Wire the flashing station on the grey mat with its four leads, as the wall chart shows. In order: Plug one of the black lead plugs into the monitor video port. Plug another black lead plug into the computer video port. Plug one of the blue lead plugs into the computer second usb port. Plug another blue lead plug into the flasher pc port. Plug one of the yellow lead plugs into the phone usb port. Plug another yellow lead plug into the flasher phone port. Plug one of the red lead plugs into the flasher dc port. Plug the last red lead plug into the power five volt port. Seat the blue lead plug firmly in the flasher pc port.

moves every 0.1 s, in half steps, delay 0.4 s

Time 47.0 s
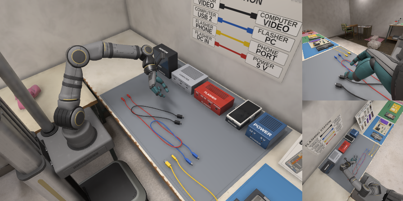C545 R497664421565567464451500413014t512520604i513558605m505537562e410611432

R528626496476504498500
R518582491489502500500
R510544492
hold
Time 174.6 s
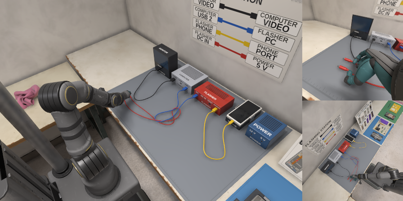C545 R439692448467582547581500558015t514520590i514558591m506537562e420599357

R498542507e481524541
R501528502e486516526
Re492510513
hold
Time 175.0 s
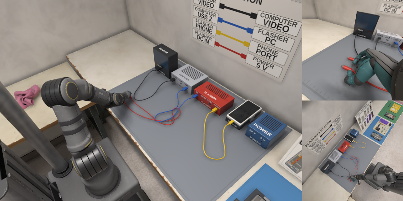C545 R439697453466582546579499561015t514520590i514558591m506537562e417602366

R502506499498500501500
Rt499499501
Ri499500501
hold
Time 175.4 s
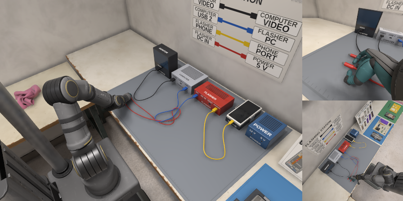C545 R438702454465582545578499562015t515521590i514559591m506537562e415605371

hold
Rt500504501i500496501
hold
Ri500495500
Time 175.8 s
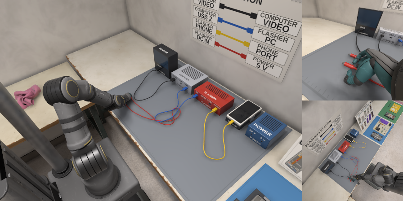C545 R438702454464582545578500562015t515520590i514558591m506537562e415605371

Rt500504500
Ri501495500
hold
Rt499504500i500495501
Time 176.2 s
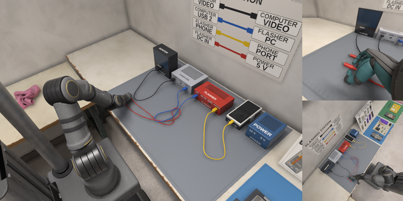C545 R438702454464582545578500562013t515522591i514557592m506537562e415605371

Ri500495500
Ri500495500
Rt499504500i500495500
Ri501495500
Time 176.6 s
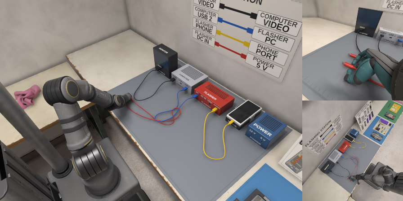C545 R438702454464582545578500562009t516523591i515553591m506537562e415605371

Rt499504500i501495500
Ri501495500
Rt499500499i500499499
Rt499503498i500496498m500500499
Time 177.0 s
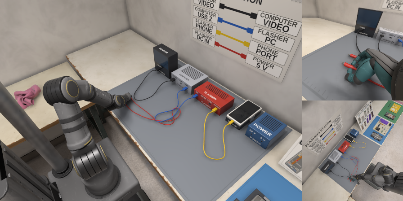C545 R439702454464582545578500562005t516526591i515550592m506537562e415605371

Rt500506496i501494496m500500497
Rt500507497i501493497
Rt500507498i501493497m500500497
Rt500506498m500500497
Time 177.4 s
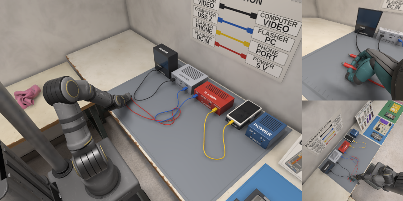C545 R438702454464582545578500562003t516527591i516548592m506537562e415605371

Ri501493497
Rt500506498m500500497
hold
hold
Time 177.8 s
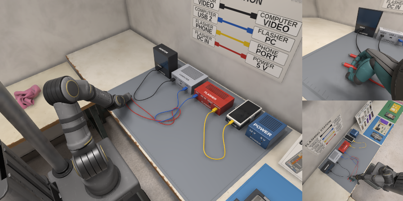C545 R438702454464582545578500562001t515529589i516547591m506537559e415605371

Rt501510495i502489494m500500498e484506504
Rt501515492i503485491e468512505
Rt501515492m500501498e450518507
Rt501515492e437524508
Re429532508
Re422538507
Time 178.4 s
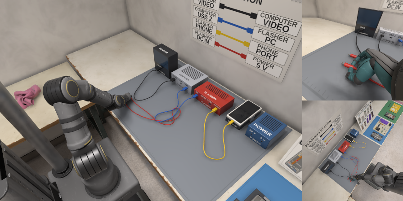C545 R438702454464582545578500562001t516529590i516547591m506537555e415605371

R505482496499502498500e447518489
R514452493499506498500e487486462
R540422481501526497500
R571404468502552499500t501513494i502487492
